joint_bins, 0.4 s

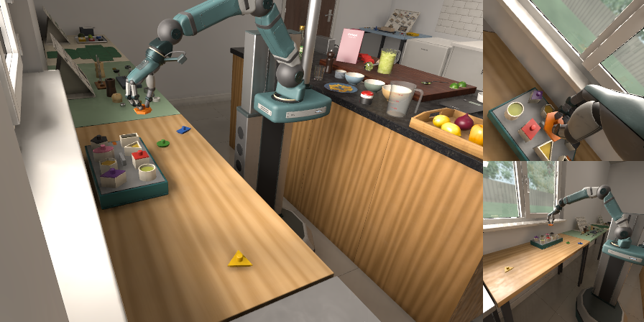R joints 79 30 80 33 0, 197 -646 255, 0 0 -100, 19 -98 0, 8, tips 15 34 124, 24 57 125, 6 58 125. Torso joints 635. Base. Camera 1253 -862 643, -77 42 -48, 45 89 5

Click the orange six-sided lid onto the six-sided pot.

128 134 123 128 128 0 128 128 128 128 128 128 128 128 128 128 128 128 128
